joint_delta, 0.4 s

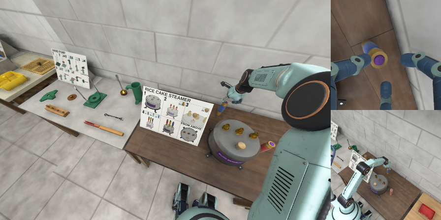R joints 0 33 82 0 33 50, 644 5 178, 37 0 -93, 61 -76 24, 49, tips 0 -32 147, 28 16 146, -28 16 147. Torso joints 225. Base. Camera 44 235 723, 56 20 -81, 34 -94 0

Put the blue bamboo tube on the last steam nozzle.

R498527513501455502501t500500500i500500500m501500500 B500500500
